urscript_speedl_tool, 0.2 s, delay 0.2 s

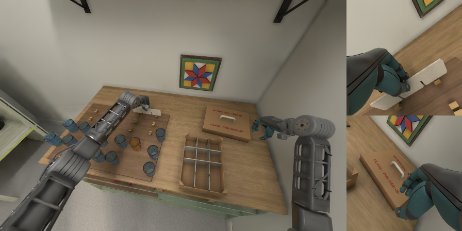R 413 539 341, 0 100 0, -17 0 99, 34, tips 15 22 124, 23 71 125, 6 71 125, -10 41 67. L -174 624 582, 1 100 8, -20 8 -98, 0, tips 15 -40 124, 22 -52 126, 5 -52 125, -10 -37 59. Base. Camera 1574, 0 76 64, 100 0 0

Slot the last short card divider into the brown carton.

speedl(in_tool([0.000, 0.000, 0.000, 0.00, 0.00, 0.00]), a=5) # right
rq_move(165) # right
set_thumb([0.000, 0.000, 0.000]) # right
set_index([0.000, 0.000, 0.000]) # right
set_middle([0.000, 0.000, 0.000]) # right
set_ring([0.000, 0.000, 0.000]) # right
speedl(in_tool([0.166, 0.134, -0.095, 0.00, 0.00, 0.00]), a=5) # left
rq_move(255) # left
set_thumb([0.000, 0.000, 0.000]) # left
set_index([0.000, 0.000, 0.000]) # left
set_middle([0.000, 0.000, 0.000]) # left
set_ring([0.000, 0.000, 0.000]) # left
set_base([0.000, 0.000, 0.00])
